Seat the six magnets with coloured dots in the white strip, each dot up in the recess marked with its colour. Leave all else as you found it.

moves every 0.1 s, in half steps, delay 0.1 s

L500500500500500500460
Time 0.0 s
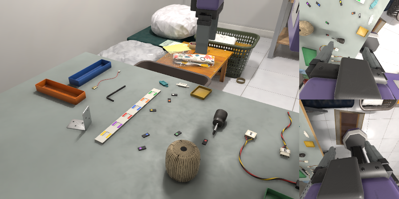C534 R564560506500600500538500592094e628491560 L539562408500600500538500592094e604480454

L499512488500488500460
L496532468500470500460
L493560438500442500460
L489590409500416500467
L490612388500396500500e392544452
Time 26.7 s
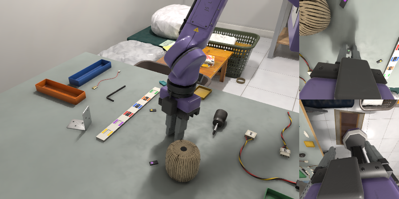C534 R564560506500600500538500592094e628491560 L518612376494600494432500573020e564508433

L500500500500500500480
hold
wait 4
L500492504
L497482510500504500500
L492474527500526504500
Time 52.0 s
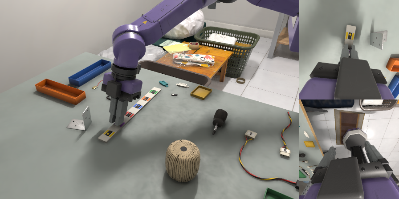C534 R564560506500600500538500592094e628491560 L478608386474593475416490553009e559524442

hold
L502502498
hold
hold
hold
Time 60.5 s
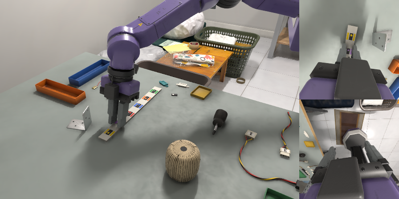C534 R564560506500600500538500592094e628491560 L479611386488597479414500551020e556530434

L500470502e503490508
L495448510496500502500
L492432523492500505500
L483420539488500507500
L478416552485500509500
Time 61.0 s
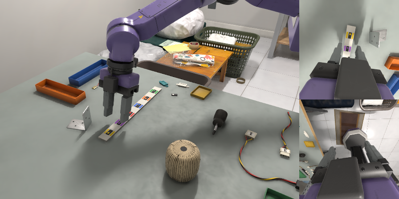C534 R564560506500600500538500592094e628491560 L478602388486596477414500551045e558525439

L474424558483500509500
L474434558483500509500
L479452546487500509500
L486468533490500507500
L493482519
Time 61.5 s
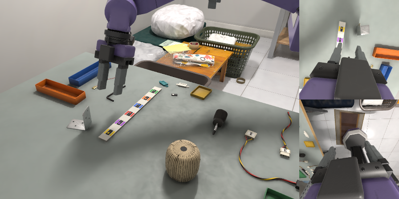C534 R564560506500600500538500592094e628491560 L473589398480592467414500551045e561522448

L497492508
hold
hold
hold
hold
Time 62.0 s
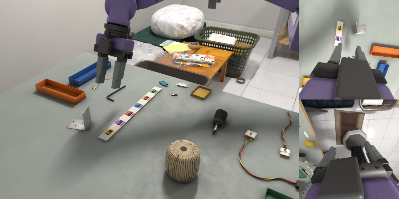C534 R564560506500600500538500592094e628491560 L473587400479592466414500551045e561522449

hold
hold
hold
hold
hold
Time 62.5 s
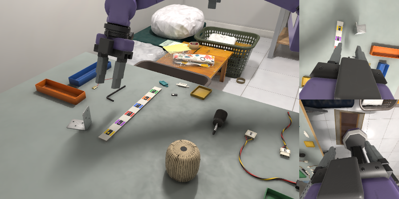C534 R564560506500600500538500592094e628491560 L473588400479592466414500551045e561522449

done
